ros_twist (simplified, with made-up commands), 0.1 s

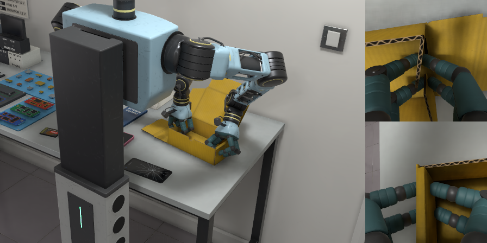R 306 -213 24, -66 -11 -74, 8 97 -22, 5, tips 19 -10 109, 19 11 107, -19 18 106, -19 -7 106. L 360 -6 22, 0 0 -100, 22 98 0, 0, tips 18 -1 127, 19 -16 129, -19 -6 125, -19 9 126. Base. Camera -972 -871 986, 73 47 -50, 56 -83 5

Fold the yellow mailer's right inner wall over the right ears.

right_twist: {linear: {x: 0.002, y: 0.002, z: -0.019}, angular: {x: 0.28, y: -0.01, z: -0.03}}
right_gripper: {position: 0.000}
right_thumb: {thumb_x: 0.000, thumb_y: -0.011, thumb_z: 0.006}
right_index: {index_x: 0.000, index_y: 0.016, index_z: 0.006}
right_middle: {middle_x: 0.000, middle_y: 0.000, middle_z: 0.000}
right_ring: {ring_x: 0.000, ring_y: 0.000, ring_z: 0.000}
left_twist: {linear: {x: 0.000, y: 0.000, z: 0.000}, angular: {x: 0.00, y: 0.00, z: 0.00}}
left_gripper: {position: 0.000}
left_thumb: {thumb_x: 0.001, thumb_y: 0.095, thumb_z: 0.030}
left_index: {index_x: 0.000, index_y: -0.103, index_z: 0.025}
left_middle: {middle_x: 0.000, middle_y: -0.121, middle_z: 0.040}
left_ring: {ring_x: 0.000, ring_y: 0.120, ring_z: 0.028}
cmd_vel: {linear: {x: 0.000, y: 0.000}, angular: {z: 0.00}}
